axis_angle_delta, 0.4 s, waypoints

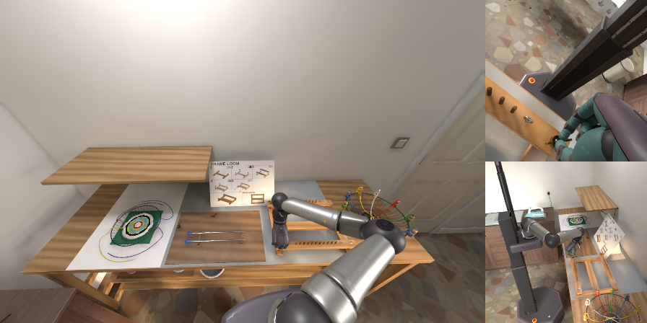R 380 -121 87, 17 -2 -98, -98 11 -17, 0, tips 17 40 121, 17 55 122, 7 43 72, -10 40 64, -21 39 58. Base. Camera 27 136 887, 78 -15 -60, -19 -98 0

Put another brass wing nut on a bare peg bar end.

position: 0.5 0.3 1.2; rotation: -0.13 0.37 -0.92 0.1; gripper: 1.5; thumb: -0.2 -1.4 0.4; index: -0.3 1.3 0.4; middle: 0.0 0.0 0.3; ring: 0.0 0.0 0.3; little: 0.0 0.0 0.2
base: 0.0 0.0 0.0
